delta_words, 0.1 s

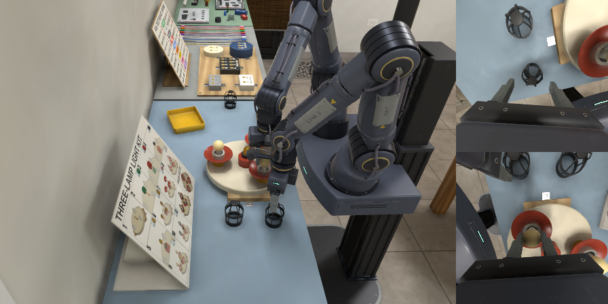R 135 735 907, 0 100 0, -100 0 -3, 35. L 161 751 754, 0 100 0, 33 0 94, 74. Base. Camera 854, 1 61 79, 100 -2 0

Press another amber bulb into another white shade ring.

R down 1 tipaway 0 open 19 L right 0 B500500500
